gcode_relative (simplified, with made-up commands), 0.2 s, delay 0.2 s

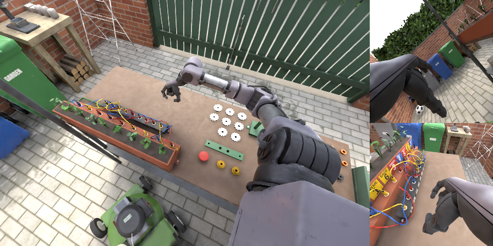R 484 -470 161, -11 47 -88, 96 -17 -21, 24, tips 15 20 108, 23 74 110, 5 43 75, -11 40 66, -27 38 59. L 416 322 138, 55 1 -83, -82 16 -54, 96, tips 15 12 123, 26 -105 124, 5 -106 125, -16 -106 122, -40 -102 103. Base. Head -63 60. Camera 190 -59 782, 23 -44 -87, -89 -45 0

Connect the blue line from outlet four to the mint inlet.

T1 G91 G1 X-0.3 Y-0.5 Z0.2 A0.0 B0.0 C0.0 S27.4
